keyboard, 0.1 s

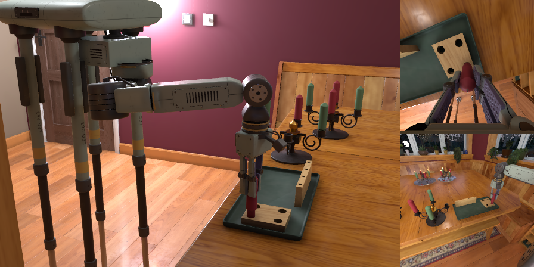R 132 443 956, 0 100 0, -66 0 -75, 25. Base. Camera 1324, 0 30 95, 100 0 0

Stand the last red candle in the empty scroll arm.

> d4 r12 w9 x9
